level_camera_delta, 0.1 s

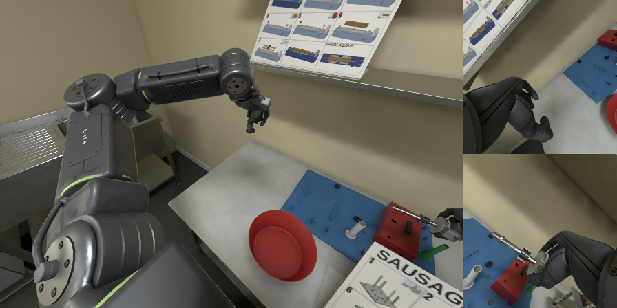R 560 426 198, 16 95 28, 61 -32 73, 26, tips 11 14 104, 12 66 105, 6 38 53, -9 36 47, -19 35 43. L 80 264 425, 0 100 0, -65 -1 -76, 22, tips 13 -15 91, 14 -63 91, 6 -36 62, -8 -34 55, -18 -33 50. Base. Head 41 40. Camera 729, 0 65 76, 100 0 0

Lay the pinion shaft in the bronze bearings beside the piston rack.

R500500500500500500485t505539485i507461485m500500500r500500500l500500500 L500500500500500500501t500501500i500499500m500500501r500500500l500500500 B501440500 E500500
